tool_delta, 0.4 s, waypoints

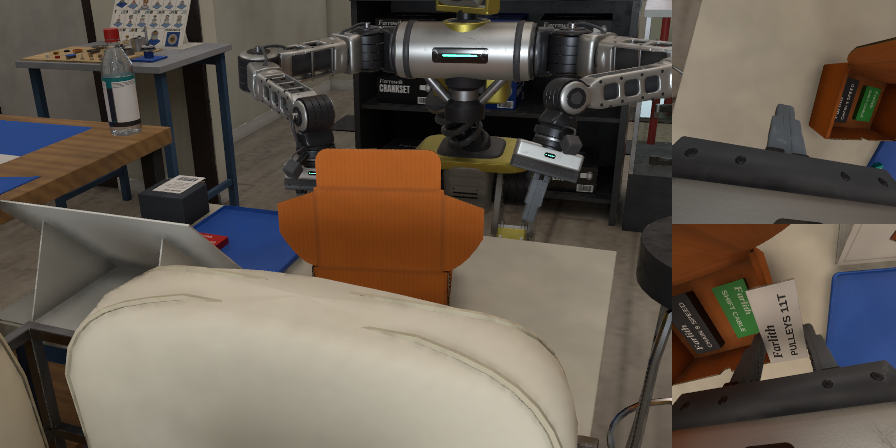R -52 521 1260, 0 100 0, -97 0 24, 46. L 316 489 1188, -30 93 -21, -94 -26 20, 0. Base. Camera 640, -2 38 92, 100 4 0

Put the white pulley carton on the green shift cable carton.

R504425542501500494492 L500500500500500500500 B500500500
